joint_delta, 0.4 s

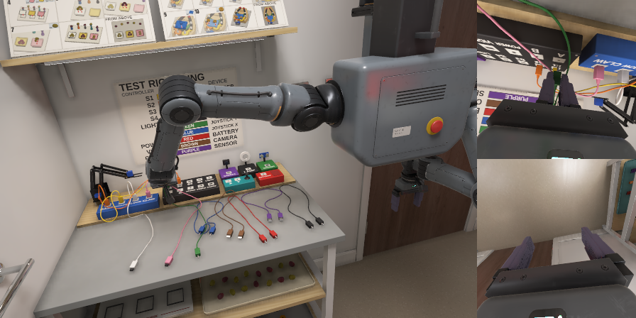R joints -46 -7 7 132 -10 -86 0, 175 -260 691, 0 0 -100, 0 100 0, 94. L joints 28 110 -86 95 21 12 97, 367 700 893, 79 2 -62, -3 100 0, 15. Torso joints 453. Base. Camera -687 553 1431, 90 -13 -41, -19 -98 -10

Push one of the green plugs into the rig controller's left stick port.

L499488492491508497498485 B500500500
